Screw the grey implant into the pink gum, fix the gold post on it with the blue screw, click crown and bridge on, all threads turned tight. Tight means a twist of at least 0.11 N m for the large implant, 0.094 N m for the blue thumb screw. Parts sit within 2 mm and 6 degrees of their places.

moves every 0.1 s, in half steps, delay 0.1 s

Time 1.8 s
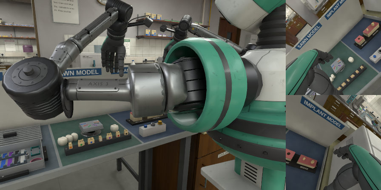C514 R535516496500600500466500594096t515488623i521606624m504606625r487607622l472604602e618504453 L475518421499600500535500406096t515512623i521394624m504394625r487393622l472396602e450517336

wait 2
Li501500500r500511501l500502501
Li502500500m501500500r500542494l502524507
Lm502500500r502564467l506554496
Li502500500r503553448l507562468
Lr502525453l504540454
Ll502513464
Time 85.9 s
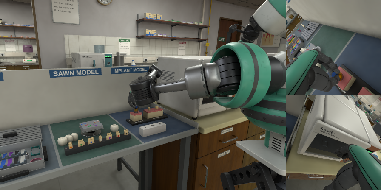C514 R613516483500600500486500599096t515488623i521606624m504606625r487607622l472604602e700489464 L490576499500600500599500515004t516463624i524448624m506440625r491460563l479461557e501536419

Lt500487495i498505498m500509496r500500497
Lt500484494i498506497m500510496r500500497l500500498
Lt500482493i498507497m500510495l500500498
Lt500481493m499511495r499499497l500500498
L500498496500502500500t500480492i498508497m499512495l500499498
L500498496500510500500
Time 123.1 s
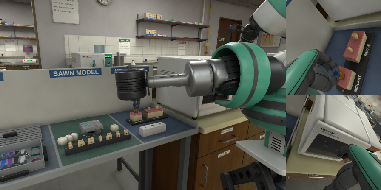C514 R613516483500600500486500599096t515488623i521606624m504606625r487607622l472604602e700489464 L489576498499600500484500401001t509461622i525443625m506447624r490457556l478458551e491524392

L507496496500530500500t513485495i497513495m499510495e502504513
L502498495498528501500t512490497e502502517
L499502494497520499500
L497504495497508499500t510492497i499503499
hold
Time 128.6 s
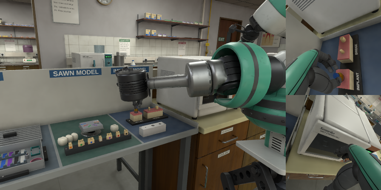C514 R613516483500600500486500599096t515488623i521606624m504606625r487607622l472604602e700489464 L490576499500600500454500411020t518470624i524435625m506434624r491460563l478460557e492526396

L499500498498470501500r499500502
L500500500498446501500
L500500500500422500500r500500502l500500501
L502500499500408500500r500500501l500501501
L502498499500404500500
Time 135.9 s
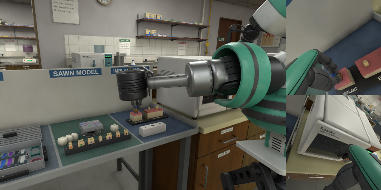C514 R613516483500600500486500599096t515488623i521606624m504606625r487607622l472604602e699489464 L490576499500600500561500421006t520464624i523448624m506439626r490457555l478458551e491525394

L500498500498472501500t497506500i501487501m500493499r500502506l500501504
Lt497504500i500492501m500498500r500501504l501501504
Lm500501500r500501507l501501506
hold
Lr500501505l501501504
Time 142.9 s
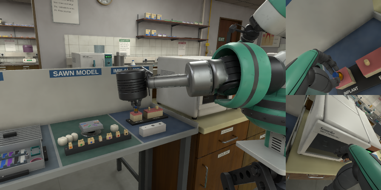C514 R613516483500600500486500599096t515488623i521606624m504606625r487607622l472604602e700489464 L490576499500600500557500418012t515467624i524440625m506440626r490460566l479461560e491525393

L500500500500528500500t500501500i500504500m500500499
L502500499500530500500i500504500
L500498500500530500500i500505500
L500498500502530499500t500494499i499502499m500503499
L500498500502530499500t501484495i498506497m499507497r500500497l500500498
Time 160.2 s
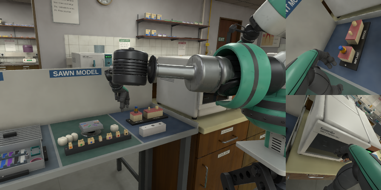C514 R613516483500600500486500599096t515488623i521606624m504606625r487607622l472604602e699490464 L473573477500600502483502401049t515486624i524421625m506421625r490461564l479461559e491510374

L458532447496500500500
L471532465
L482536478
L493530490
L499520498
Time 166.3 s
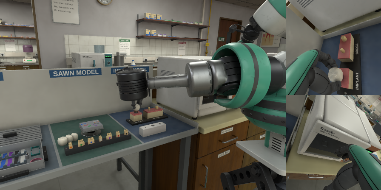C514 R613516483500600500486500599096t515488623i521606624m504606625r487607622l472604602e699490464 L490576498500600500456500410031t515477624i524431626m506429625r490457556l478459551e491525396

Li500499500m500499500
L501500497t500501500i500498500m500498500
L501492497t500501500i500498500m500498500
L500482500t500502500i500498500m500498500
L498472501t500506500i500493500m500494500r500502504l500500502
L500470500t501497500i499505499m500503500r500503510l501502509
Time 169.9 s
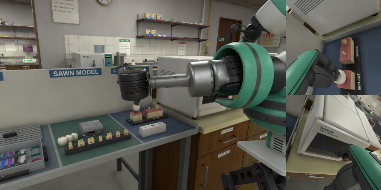C514 R614516482500600501486499599096t515488623i521606624m504606625r487607622l472604602e700490464 L490571498500600501452501413000t514456623i522451625m503452624r490459558l479460553e491525397

hold
Li497509496r500498499l500499499
L499544498
hold
L497542499
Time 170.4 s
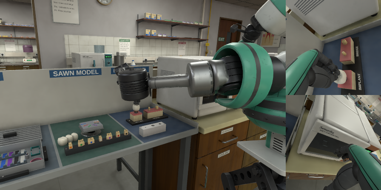C514 R614516482500600501486499599096t515488623i521606624m504606625r487607622l472604602e699490464 L490571498500600502450502413000t514455623i523451625m504454623r490457556l478458551e492526397

L497534499
L497524499
L497510499
L496496497t503483492
L496484497498498501500t502493496i499501499m502498499r500501502l500501501
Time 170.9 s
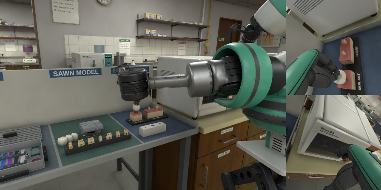C514 R614516483500600500486500599096t515488623i521606624m504606625r487607622l472604602e700490464 L490571498500600500450500413000t514455623i523451625m504454623r490457556l478458551e492526397

L496474496500494500500t501514501i501486501m502484502r500502506l501502505
L486472485500486500500t500528502i501476500m501472502r500504507l501502508
L467480469500478500500t500528502i501477500m501479501r500502508l501502507
L446496453500470500500i500484500m501483500
L433510442500464500500l500500502
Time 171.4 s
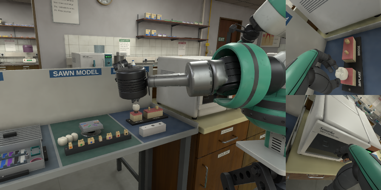C514 R613516483500600500486500599096t515488623i521606624m504606625r487607622l472604602e699489464 L486566495500600500458500409031t515476624i524430626m505430625r490460563l479461558e491523393

L425516434500460500500l500500501
L424516433500458500500
L422516434500458500500
L424518433498458501500
L422516434498458501500
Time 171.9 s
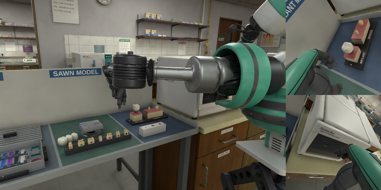C514 R613516483500600500486500599096t515488623i521606624m504606625r487607622l472604602e699489464 L468569479500600500490500400045t515483624i524424626m506423625r490460566l479461560e491512377

L422516434500458500500
L422516434500458500500e510478466
L424516433500458500500e510482471
L424516433500458500500e509482478
L422516432498458501500
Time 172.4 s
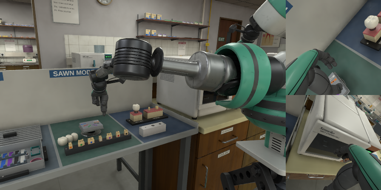C514 R613516483500600500486500599096t515488623i521606624m504606625r487607622l472604602e700490464 L449573463500600500526500404045t515483624i524424626m506423625r490460566l479461560e493504368

L422516434498458501500
L423516435500460500500
L428516435500460500500
L432514440500462500500
L440516447498468501500
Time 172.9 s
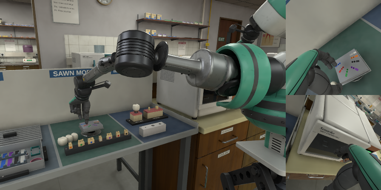C514 R613516483500600500486500599096t515488623i521606624m504606625r487607622l472604602e699490464 L430577446501600501559500419045t515483624i524424626m506423625r490460566l479461560e494501365

L449518456498472501500
L461518466500478500500
L471518474500482500500
L482518487
L492516493498494501500
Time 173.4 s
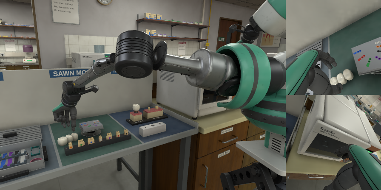C514 R613516483500600500486500599096t515488623i521606624m504606625r487607622l472604602e699490464 L418581435501600501575500434045t515483624i524424626m506423625r490460566l479461560e494502367

L499510498
hold
hold
hold
L500508500
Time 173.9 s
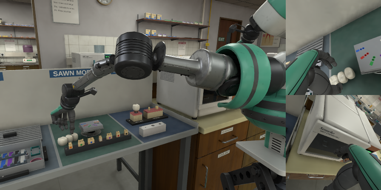C514 R613516483500600500486500599096t515488623i521606624m504606625r487607622l472604602e699490464 L417584434500600500577500436045t515483624i524424626m506423625r490460566l479461560e494502368

L502516499
L503528501
L503532501501502502500
L502534499
L500528500
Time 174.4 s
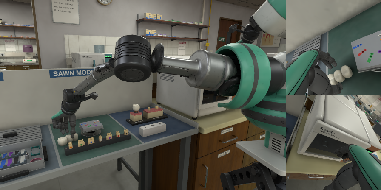C514 R613516483500600500486500599096t515488623i521606624m504606625r487607622l472604602e699490464 L418589435500600500577500436045t515483624i524424626m506423625r490460566l479461560e493504369

L500520500
L500514500t500497501i500504500m500502501
L500508500t500494501i500506500m500504501
L500504500t500495500m500505500
L500502500t500495500i500506500m500506500
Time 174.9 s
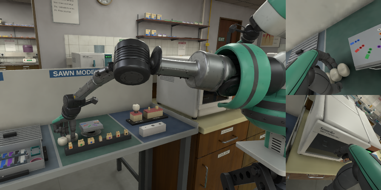C514 R613516483500600500486500599096t515488623i521606624m504606625r487607622l472604602e699490464 L418594435500600500576500436038t515480625i524428626m506425626r490460566l479461560e492506370

Lt500495500i500506500m500506500
Li500506500m500505500
Lt500495500i500502500m500506500
Lt500500499m500506500
Lm500503499
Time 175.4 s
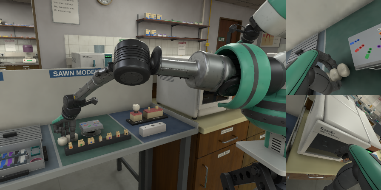C514 R613516483500600500486500599096t515488623i521606624m504606625r487607622l472604602e699490464 L418594435500600500576500436028t515476625i524433626m506433626r490460566l479461560e492507370

Lt500490498i499507498m500504498l500500499
L500496500t501482496i499509497m500505497r500500497l501500497
L500490500500498500500t501484497i499507498m500504498
L500488500500492500500t502484496i499508498m500505498r500500497
L500492500500484500500t502482496i498510498m499507498r500500497l501500497
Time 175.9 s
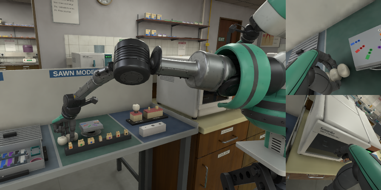C514 R613516483500600500486500599096t515488623i521606624m504606625r487607622l472604602e699490464 L417593435500600500577500436026t514475624i524434625m506434625r490460563l479461557e492506370

L500496500500478500500t502482495m499507497
L500496500499472498500m500508497r500500497
L500496500499466498500t503480494i498512496m500509496r500500497l500500498
L500496500500462500500t503478493i498513496m500510496l500500498
L498498501498462501500t503476493i498514496r500499498
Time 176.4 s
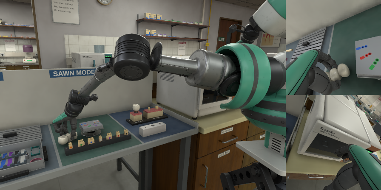C514 R613516483500600500486500599096t515488623i521606624m504606625r487607622l472604602e699490464 L417592435500600500589500455025t515474624i524434626m506434625r490460559l479461554e492503372

L498498501500462500500r500499498l500499499
L496500502500460500500l500499499
L496498502500460500500r499499499
L499500503500460500500
L498500501500462500500r500499499l500499499
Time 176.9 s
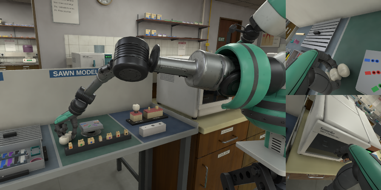C514 R613516483500600500486500599096t515488623i521606624m504606625r487607622l472604602e699490464 L417592435500600500600500491024t515474624i524434626m506434625r490459557l479460552e492506375

L500502500498462501500
L500502500498462501500
L501502502500464500500r499498499l500499500
L498502501500466500500
L500500500499470498500
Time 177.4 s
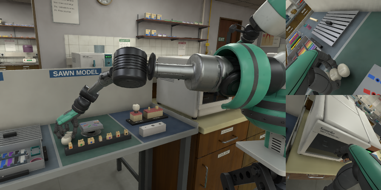C514 R613516483500600500486500599096t515488623i521606624m504606625r487607622l472604602e699490464 L416592435500600500598500520024t515474624i524434626m506434625r490458556l478458551e491511378

L500500500499474498500
L501500502500480500500
L501502502500484500500
L500502500500488500500
L500504500
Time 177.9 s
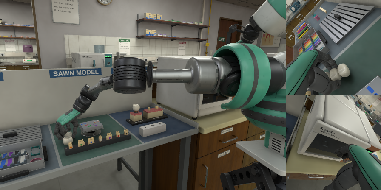C514 R613516483500600500486500599096t515488623i521606624m504606625r487607622l472604602e699490464 L416593435500600500592500539024t515474624i524434626m506434625r490457556l478458551e490517381

L500504500
hold
hold
Lt503482495i498511497m500507497
L500498500500498500500t501494499i499504499m500503499
L500496500t500501500i500499500m500499500
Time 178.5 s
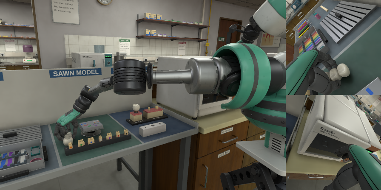C514 R613516483500600500486500599096t515488623i521606624m504606625r487607622l472604602e699490464 L416594435500600500592500540025t515474624i524434626m506434625r490457556l478458551e490518382

L500494500t500501500m500499500
L500484500t500501500i500498500m500498500
L502474499500502500500t500502500i500498500m500498500
L501468497500506500500t500505500i500493500m500494500r500501501l500501501
L502470499500514500500t500510500i500489500m500489500r500501502l500500503
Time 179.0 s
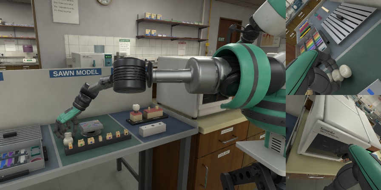C514 R613516483500600500486500599096t515488623i521606624m504606625r487607622l472604602e699490464 L416590435500600500592500540030t515477625i524431626m506432625r490457556l478458551e490517381

L500478500500524500500t500513500i499486499m500485500r500502506l500501504
L500488500500534500500t500516500i499484499m500483500r500501504l501502506
L499494498500538500500t501517500i499483500m500482500r501503504
L501492497500540500500t501518500i500482500m500482500r501502503l501500502
L502490499500540500500t500515499i500486500m500485500r500501503l500500502
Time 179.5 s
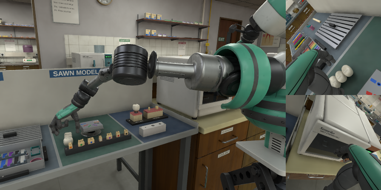C514 R613516483500600500486500599096t515488623i521606624m504606625r487607622l472604602e699490464 L416586435500600500599500516074t515498625i524408626m506408626r490460562l478461558e491509377

L500490500501540502500t500509499i500492499
L500492500503540501500r500500502
L499492498502540499500r500499502
L502492499502540499500l501501501
L500492500500540500500
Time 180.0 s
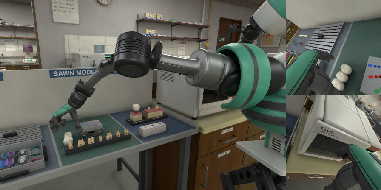C514 R613516483500600500486500599096t515488623i521606624m504606625r487607622l472604602e699490464 L416584435500600500598500481096t515509624i524397625m506396626r490460565l478460559e493502373

L502492499500538500500
L499492498500538500500
L500492500500540500500
L499492498500540500500
L501492497500540500500
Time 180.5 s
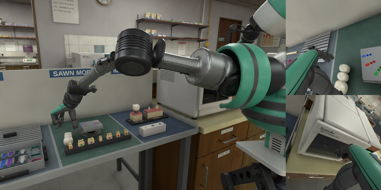C514 R613516483500600500486500599096t515488623i521606624m504606625r487607622l472604602e699490464 L416582435500600500585500447096t515510624i524397625m506396625r490460566l479461560e494501369

L501492497501542502500
L502492499501542502500
L501494497500540500500
L501500497500538500500
L502502499500536500500
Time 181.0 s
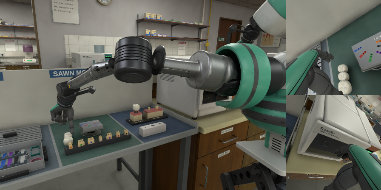C514 R613516483500600500486500599096t515488623i521606624m504606625r487607622l472604602e699490464 L417581434500600500565500424096t515510624i524397625m506396625r490460566l479461560e493505366

L501504502500534500500
L500504500500528500500
L500504500500522500500
L501502497500518500500
L500504500
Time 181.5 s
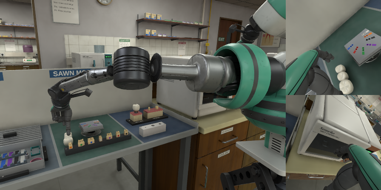C514 R613516483500600500486500599096t515488623i521606624m504606625r487607622l472604602e699490464 L417582434500600500543500410096t515510624i524397625m506396625r490460566l479461560e492511368

L500508500500506500500
L500506500500502500500
hold
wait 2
L502508499
L501518497
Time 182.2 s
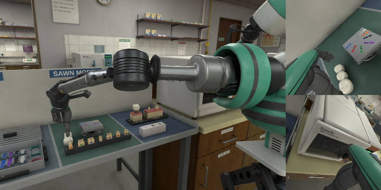C514 R613516483500600500486500599096t515488623i521606624m504606625r487607622l472604602e699490464 L417583434500600500540500409096t515510624i524397625m506396625r490460566l479461560e492512369

L502530499500502500500
L500534500500504500500
L500536500
L499528498
L500520500
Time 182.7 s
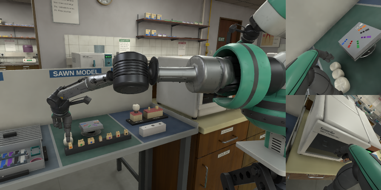C514 R613516483500600500486500599096t515488623i521606624m504606625r487607622l472604602e699490464 L417590434500600500539500408096t515510624i524397625m506396625r490460566l479461560e491514372

L500514500501502502500t500495501i500504501m500502500
L500508500t500493501i500507501m500504500
L502504499i500506500m500505500
Lt500496500i500504500m500505500
L500500500t500499500i500497500m500505500
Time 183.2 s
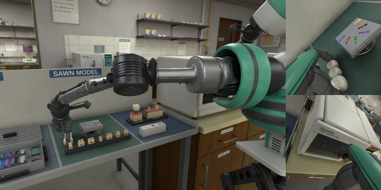C514 R613516483500600500486500599096t515488623i521606624m504606625r487607622l472604602e699490464 L417594434500600500538500407087t515504625i524403626m506400625r490460566l479461560e491515373

Lt500502500m500505500
L500500500m500505500
Lt500495501i500504500m500502500l500500499
Lt500484501i500509501m500505500r500500497l500500498
Lt501474501i499512501m500509500l501500497
